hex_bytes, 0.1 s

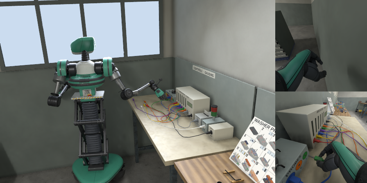R 255 784 2192, 56 82 13, 23 0 -97, 2, tips 16 34 124, 16 58 125, 6 45 62, -10 43 56, -22 42 51. L -873 750 2328, -18 81 56, 95 -2 33, 13, tips 15 -27 125, 15 -66 125, 6 -43 74, -10 -40 66, -22 -39 60. Base. Camera 850, -1 30 95, 100 5 0

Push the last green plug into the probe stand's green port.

800802822800800800FFF80181C7F38077DF7F4800800800800800800800800800800800800800800800DE0800800800800800800800800800800800800800800800800800800
